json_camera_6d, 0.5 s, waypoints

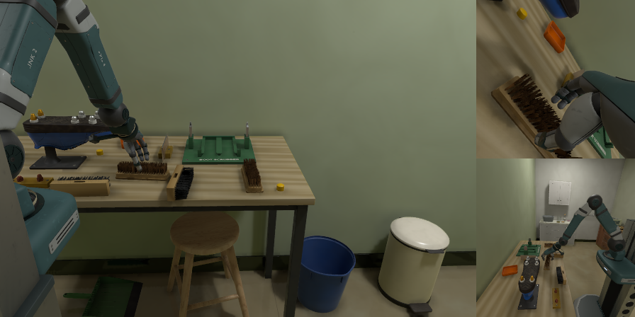R -318 12 1117, 20 88 44, -7 -43 90, 56, tips 15 11 124, 21 82 126, 4 82 125. Base. Camera 522, 2 -91 -40
{"arm": {"position": [-0.318, 0.012, 1.117], "rotation": [-0.977, 0.212, 0.030, -0.066, -0.433, 0.899], "gripper": 0.056, "thumb": [0.015, 0.011, 0.124], "index": [0.021, 0.082, 0.126], "middle": [0.004, 0.082, 0.125]}, "base": [0.000, 0.000, 0.000]}

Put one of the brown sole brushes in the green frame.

{"arm": {"position": [-0.318, 0.020, 1.121], "rotation": [-0.976, 0.214, 0.030, -0.068, -0.435, 0.898], "gripper": 0.046, "thumb": [0.015, 0.017, 0.124], "index": [0.021, 0.077, 0.126], "middle": [0.004, 0.077, 0.125]}, "base": [0.000, 0.000, 0.000]}
